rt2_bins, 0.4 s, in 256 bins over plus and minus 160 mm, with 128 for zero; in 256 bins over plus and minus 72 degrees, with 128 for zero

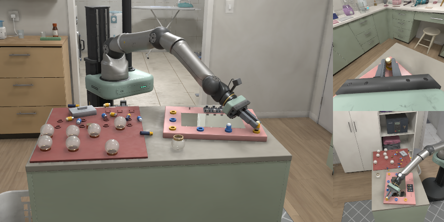R 936 54 56, 86 19 -47, 21 -98 -1, 16. Base. Camera 1679 -989 563, -72 60 -35, 63 78 3

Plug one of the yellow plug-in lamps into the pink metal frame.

0 128 127 123 128 128 128 255 128 128 128
